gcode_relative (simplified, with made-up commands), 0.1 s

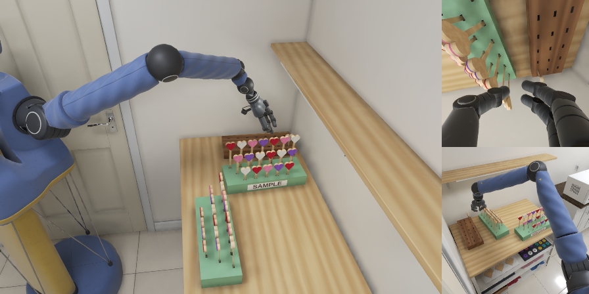R 725 -940 246, 23 -46 -86, 95 32 8, 22, tips 0 -22 176, 15 22 178, -15 22 178. Base. Camera -531 -1324 1119, 70 37 -61, 47 -88 0

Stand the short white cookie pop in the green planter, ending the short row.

G91 G1 X18.1 Y-7.0 Z-8.2 A-0.7 B0.6 C2.0 S21.8
